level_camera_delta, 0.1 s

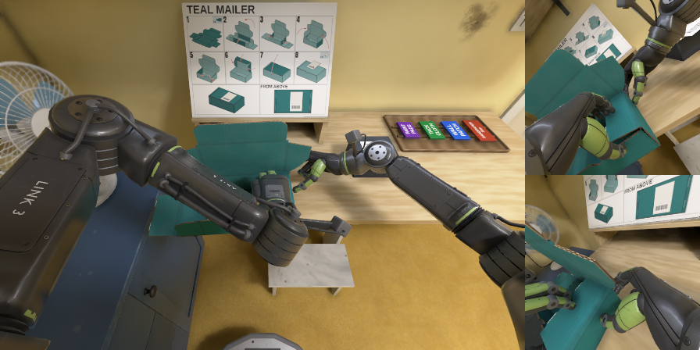R 78 493 410, -74 55 -39, -39 12 91, 46, tips 15 17 125, 24 78 126, 6 77 125, -10 40 66, -21 39 59. L 29 465 321, -5 94 33, 1 33 -94, 64, tips 14 -8 125, 21 -85 126, 4 -88 125, -13 -87 121, -27 -87 110. Base. Head 0 49. Camera 1411, 0 75 66, 100 0 0

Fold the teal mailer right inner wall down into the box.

R499500499500499500497t500500500i500496500m500499500r500500499l499500500 L500501501500500499484t501495500i500500500m500503500r500504500l499502499 B500500500
